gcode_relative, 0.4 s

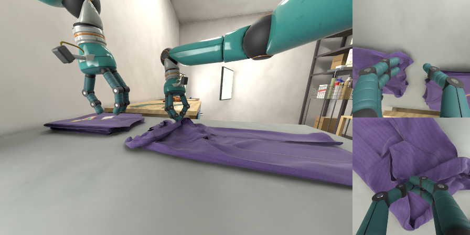R 568 -244 72, -30 -3 -95, -12 99 0, 0, tips 0 -5 141, 12 5 144, -12 6 144. L 540 -16 124, 3 -12 -99, 66 74 -7, 49, tips 0 34 146, 12 -33 147, -12 -33 147. Base. Head -26 12. Camera 180 -41 164, 88 -43 -21, -44 -90 0

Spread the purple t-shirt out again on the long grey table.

T1 G91 G1 X9.1 Y-2.2 Z-9.5 A-0.3 B0.6 C1.8 S0.0
T2 G91 G1 X0.0 Y0.0 Z0.0 A0.0 B0.0 C0.0 S49.6
